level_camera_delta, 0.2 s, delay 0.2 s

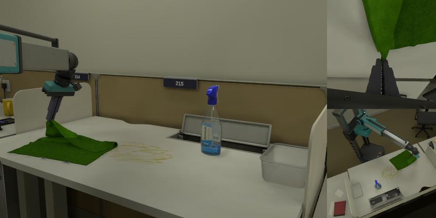R -486 281 1292, -39 91 16, -57 -10 -81, 3. Camera 372, 0 18 98, 100 0 0

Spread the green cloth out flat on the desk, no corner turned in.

R531506578516520494502
